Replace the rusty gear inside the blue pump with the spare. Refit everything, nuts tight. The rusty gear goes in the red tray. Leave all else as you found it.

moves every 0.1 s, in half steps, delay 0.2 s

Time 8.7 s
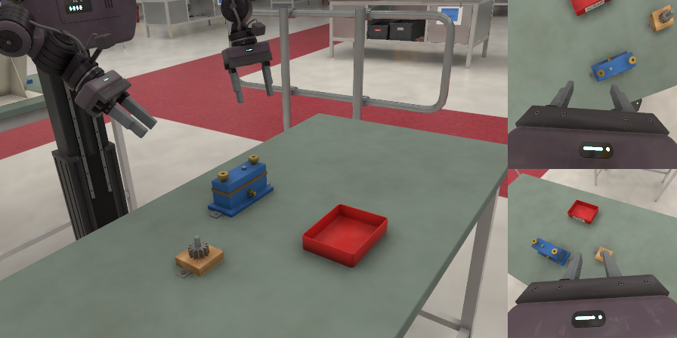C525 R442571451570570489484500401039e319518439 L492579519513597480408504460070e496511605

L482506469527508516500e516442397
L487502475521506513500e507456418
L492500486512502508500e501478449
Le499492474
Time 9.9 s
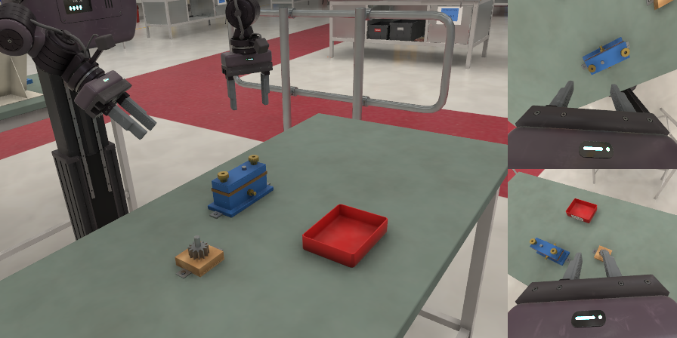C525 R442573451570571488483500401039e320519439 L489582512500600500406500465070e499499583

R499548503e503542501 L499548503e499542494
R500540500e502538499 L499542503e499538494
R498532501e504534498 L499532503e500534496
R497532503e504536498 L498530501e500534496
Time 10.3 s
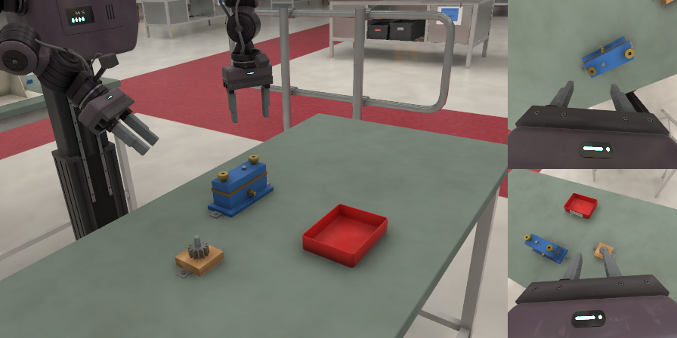C525 R442582451570571488484500401039e319528439 L489591512500600500406500465070e499508583

R497534503e504538498 L497534503e500538496
R499534503e504540498 L499536503e500538496
R500536500e504540498 L499536503e500538496
R501536502e504540498 L498534501e500538496
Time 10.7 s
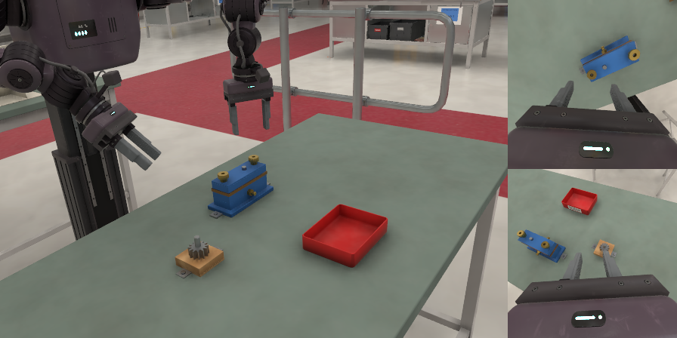C525 R442590451570571488484500401039e319535439 L489599512500600500406500465070e499516583

R499530503e504538498 L498530501e500536496
R497520503e503534497 L499520503e500530496
hold
R498498501
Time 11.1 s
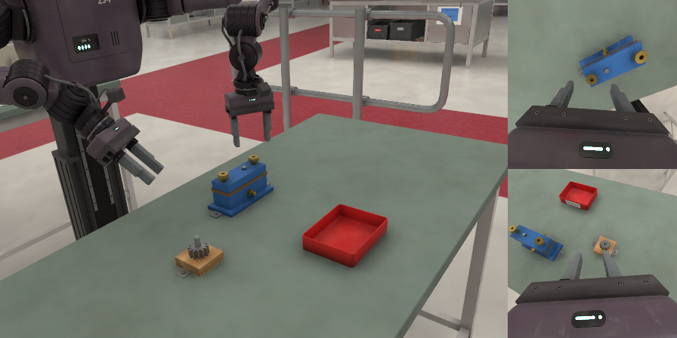C525 R442597451570571488484500401039e320543439 L489606512500600500406500465070e499523583

hold
hold
hold
L498508501500508500469e499494492
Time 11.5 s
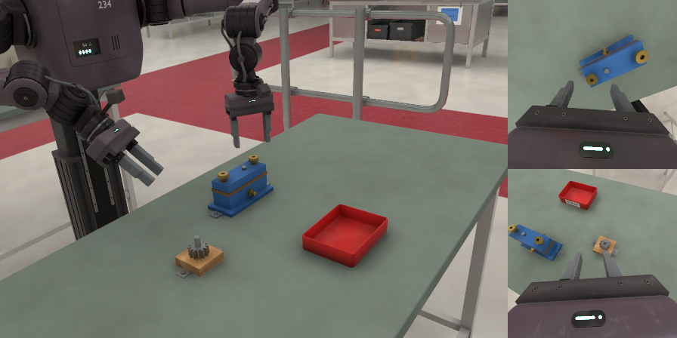C525 R442597451570571488484500401039e320543439 L489605512500600500406500465070e499523583

L499516503500518500500e498488490
L499520503500526500500e501482493
L500522504500530500500e498482490
L499518503500526500500e499486487
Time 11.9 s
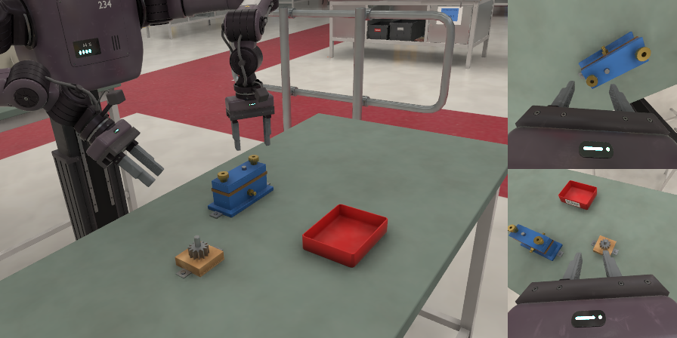C525 R442596451570571488483500401039e320543439 L489609512500600500402500480044e499521582

L499514503500520500500e499490494
L498508501497514499500e498488490
L498510505500512500500e499496492
L499506503500512500500e499494494
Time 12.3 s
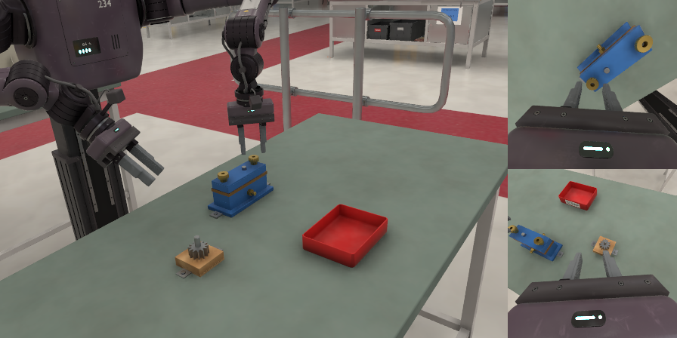C525 R442597451570571488484500401039e320544439 L489612513500600500400500493039e499518581

L499510503500510500500
L498506501500510500500
L498506501500510500500
L499508503500510500500
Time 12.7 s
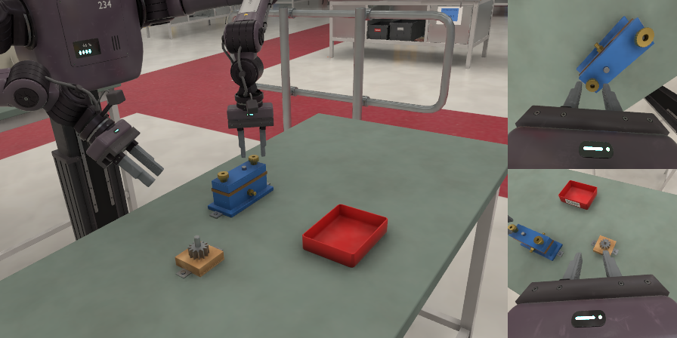C525 R442597451570571488484500401039e320544439 L489614513500600500400500502039e498517580

L499508503500510500500
L499508503500510500500
L499506503500510500500
L499506503500512500500
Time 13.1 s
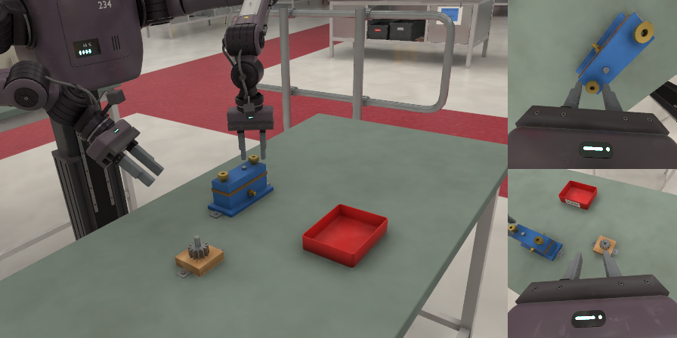C525 R442597451570571488484500401039e320544439 L489616513500600500400500509039e498518580

L498508501500512500500
L498508501500508500500
L499504503498512501500
L499502503498544501500
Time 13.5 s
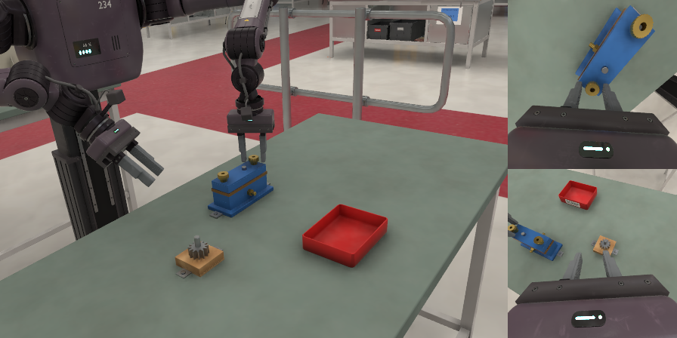C525 R442597451570571488484500401039e320544439 L489618513500600501401500517039e498519579

L499500503500576500500
L498498501500590500500
L498498501500592500500
L499498503500592500500
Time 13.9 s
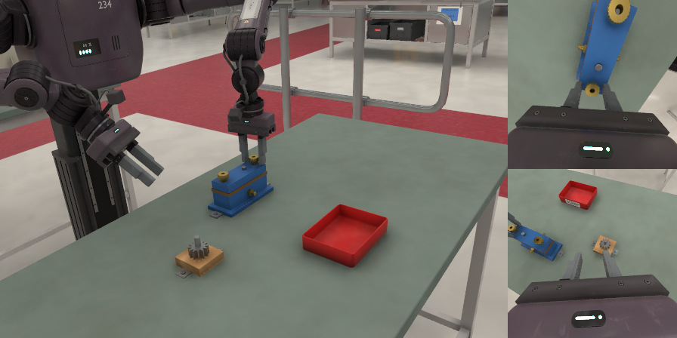C525 R442597451570571488484500401039e320544439 L489618513500600500426500568039e498517579

L499498503500592500500
L499498503500592500500
L499500503500586500500
L498498501498554501500
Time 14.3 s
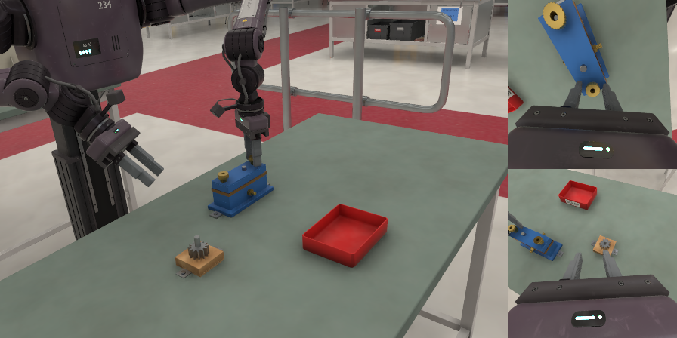C525 R442597451570571488484500401039e320544439 L489618513500600501479499598039e498514577

L499500503500520500500
hold
L499498503500498500461
hold
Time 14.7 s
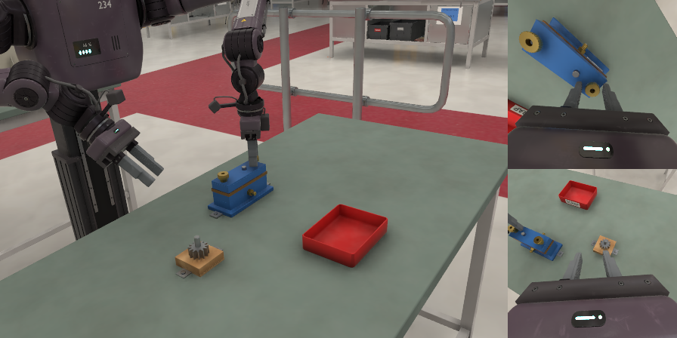C525 R442597451570571488484500401039e320544439 L489618513500600500503500600039e497513577

hold
hold
hold
hold
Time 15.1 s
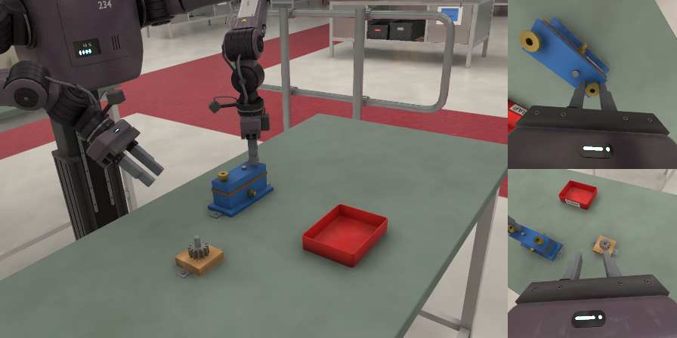C525 R442597451570571488484500401039e320544439 L489618513500600500502500600026e497513577

L498500501500494500500
L498500501500456500500
L498498501500414500500
L498498501500396500500
L498498501500392500500
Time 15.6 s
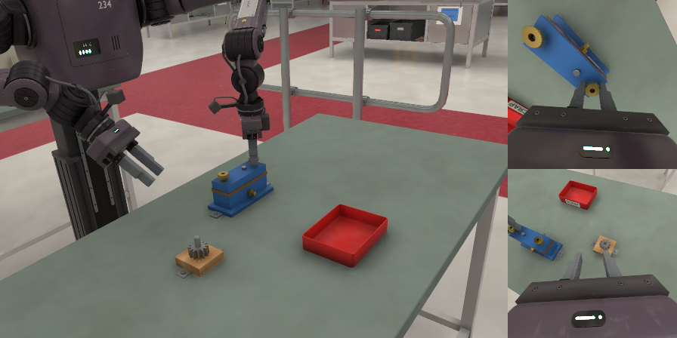C525 R442597451570571488484500401039e320544439 L489618513500600500479500598026e498515578

L498498501500390500500
L498500501500392500500
L498500501500392500500e500512496
Re502502499 L498498501500392500500
